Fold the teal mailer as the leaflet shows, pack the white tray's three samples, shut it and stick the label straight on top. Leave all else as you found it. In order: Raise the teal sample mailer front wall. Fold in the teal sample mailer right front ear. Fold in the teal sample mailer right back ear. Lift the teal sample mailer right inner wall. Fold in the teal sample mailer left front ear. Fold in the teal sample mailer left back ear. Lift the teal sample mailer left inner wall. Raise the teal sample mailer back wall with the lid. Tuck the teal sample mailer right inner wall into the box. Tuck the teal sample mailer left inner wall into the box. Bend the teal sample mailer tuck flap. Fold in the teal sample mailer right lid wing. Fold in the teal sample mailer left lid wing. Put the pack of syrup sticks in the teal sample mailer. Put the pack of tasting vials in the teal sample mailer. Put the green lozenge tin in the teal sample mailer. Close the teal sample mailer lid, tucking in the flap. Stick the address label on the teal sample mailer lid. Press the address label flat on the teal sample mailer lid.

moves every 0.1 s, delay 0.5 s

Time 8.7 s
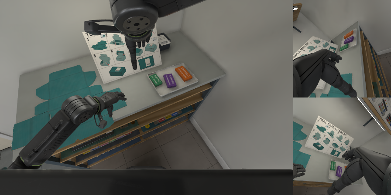C557 R491566330500600500500500600081t513490603i518589604m503590605r489590602l476588586e561496291 L466630320510599514444517419081t513510603i518411604m503410605r489410602l476412586e400611243 E500557

B499511512
B500515515
B500527527
B500535536
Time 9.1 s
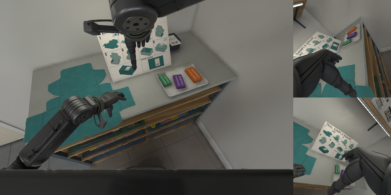C557 R490566329500600500500500600081t513490603i518589604m503590605r489590602l476588586e558496291 L466630320510599514444517419081t513510603i518411604m503410605r489410602l476412586e397611241 E500557

B500533534
B500522522
B501513512
B502516516
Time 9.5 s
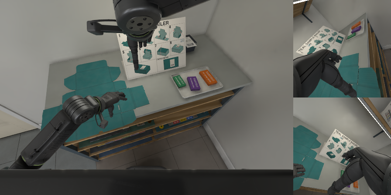C557 R491565330499600500500500600081t513490603i518589604m503590605r489590602l476588586e557496292 L466630320509599514444516419081t513510603i518411604m503410605r489410602l476412586e395611242 E500557

B503526529
B504534538
B504531534
B502520520
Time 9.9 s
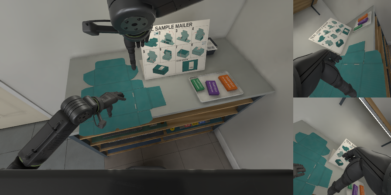C557 R491566329502600500500500600081t513490603i518589604m503590605r489590602l476588586e566496290 L468631320511598514444518419081t513510603i518411604m503410605r489410602l476412586e404611242 E500557

B502513513
B504518519
B506528532
B507534538
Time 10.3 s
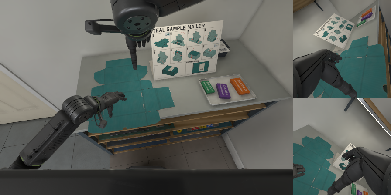C557 R490566330499600500500500600081t513490603i518589604m503590605r489590602l476588586e555496292 L465630320509599514444517419081t513510603i518411604m503410605r489410602l476412586e394611242 E500557

B507529532
B504517517
hold
hold
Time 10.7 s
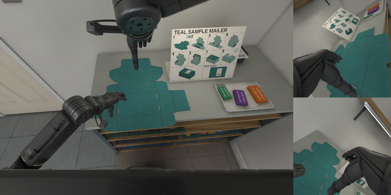C557 R492565330499600500500500600081t513490603i518589604m503590605r489590602l476588586e557496293 L466629320509599514444517419081t513510603i518411604m503410605r489410602l476412586e395611243 E500557

hold
hold
hold
hold
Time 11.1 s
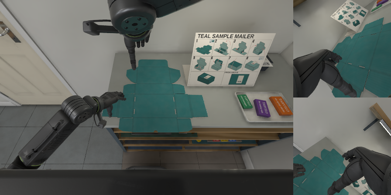C557 R492566329502600499500501600081t513490603i518589604m503590605r489590602l476588586e566496289 L468631319511598513444517419081t513510603i518411604m503410605r489410602l476412586e405611241 E500557

hold
hold
hold
hold
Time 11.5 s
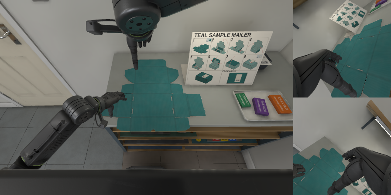C557 R491565330499600500500500600081t513490603i518589604m503590605r489590602l476588586e559496291 L465630320509599514444517419081t513510603i518411604m503410605r489410602l476412586e397611243 E500557

hold
hold
hold
R500500497500499500500
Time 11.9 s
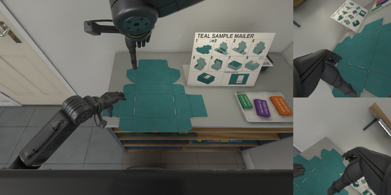C557 R491566329500600500500500600081t513490603i518589604m503590605r489590602l476588586e563496290 L467630320510599514444517419081t513510603i518411604m503410605r489410602l476412586e401611242 E500557

R499502495499497501500
R495505491497494501500e503510509
R490508487494491502500e506517515
R485511482492487503500e508524520
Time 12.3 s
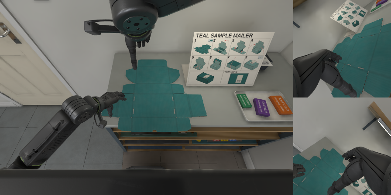C557 R491566330500600500500500600081t513490603i518589604m503590605r489590602l476588586e561496291 L466630320510599514444517419081t513510603i518411604m503410605r489410602l476412586e400611243 E500557

R481512478491484505500e510530524
R479511473490480507500e513537526
R479509470489478510500e516546528
R480506469489476512500e519556529
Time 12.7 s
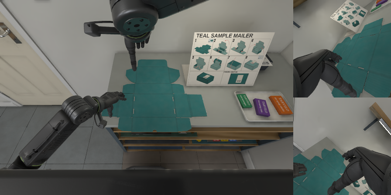C557 R490567328500600498496502600081t513490603i518589604m503590605r489590602l476588586e562498293 L466630320510599514444517419081t513510603i518411604m503410605r489410602l476412586e399611243 E500557

R483502471489475515500e521563527
R486498474491475517500e523571524
R492493480493476520500e526576518
R499490487495479522500e527584512
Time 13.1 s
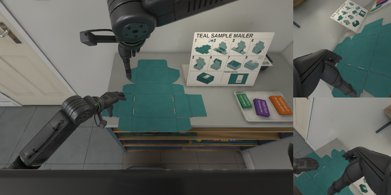C557 R483571321496599487477511597081t513490603i518589604m503590605r489590602l476588586e566509300 L466630320510599514444517419081t513510603i518411604m503410605r489410602l476412586e400611242 E500557

R508489495497482524500e528588503 Le501498499
R517491504500486524500e531591493
R527496513502491524500e532592482
R537501521505496522500e531589472
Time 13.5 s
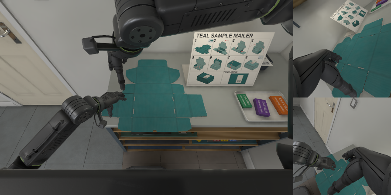C557 R477571312487596475453516587081t513490603i518589604m503590605r489590602l476588586e570524307 L466630320510599514444517419081t513510603i518411604m503410605r489410602l476412586e400611243 E500557

R547509526507501519500e532585462
R556517528510505515500e532578452
R563526528511508510500e531570444
R569533525512510505500e530561438
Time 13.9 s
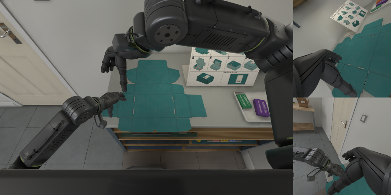C557 R478568310468589466431502572081t513490603i518589604m503590605r489590602l476588586e581558308 L466631320510599514444517419081t513510603i518411604m503410605r489410602l476412586e400611242 E500557

R574539521512512500500e529550433
R576543515512513495500e528540431
R577544509511513490500e527530431
R575544502511512486500e524520434
